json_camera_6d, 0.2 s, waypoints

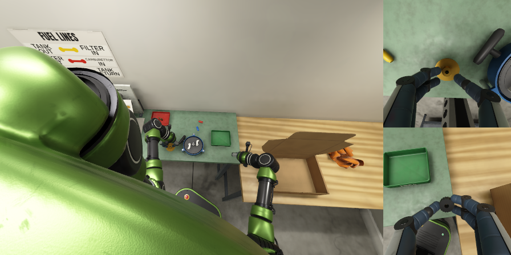R 293 159 915, 9 2 100, 99 7 -9, 18, tips 0 -21 145, 12 15 146, -12 14 146. L -138 113 980, -4 48 88, 99 14 -3, 24, tips 0 21 145, 12 -20 146, -12 -20 146. Base. Head 33 61. Camera 954, 0 -48 -88
{"right": {"position": [0.293, 0.159, 0.915], "rotation": [0.076, -0.997, 0.009, 0.993, 0.075, -0.091], "gripper": 0.018, "thumb": [0.000, -0.021, 0.145], "index": [0.012, 0.015, 0.146], "middle": [-0.012, 0.014, 0.146]}, "left": {"position": [-0.138, 0.113, 0.980], "rotation": [0.138, -0.869, 0.476, 0.990, 0.138, -0.035], "gripper": 0.024, "thumb": [0.000, 0.021, 0.145], "index": [0.012, -0.020, 0.146], "middle": [-0.012, -0.020, 0.146]}, "base": [0.000, 0.000, 0.000], "head": [0.584, 1.073]}

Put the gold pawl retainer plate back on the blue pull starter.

{"right": {"position": [0.293, 0.159, 0.915], "rotation": [0.076, -0.997, 0.009, 0.993, 0.075, -0.090], "gripper": 0.003, "thumb": [0.000, -0.010, 0.142], "index": [0.012, 0.007, 0.143], "middle": [-0.012, 0.004, 0.142]}, "left": {"position": [-0.139, 0.120, 0.993], "rotation": [0.138, -0.873, 0.469, 0.990, 0.139, -0.034], "gripper": 0.024, "thumb": [0.000, 0.021, 0.145], "index": [0.012, -0.020, 0.146], "middle": [-0.012, -0.021, 0.146]}, "base": [0.000, 0.000, 0.000], "head": [0.584, 1.073]}
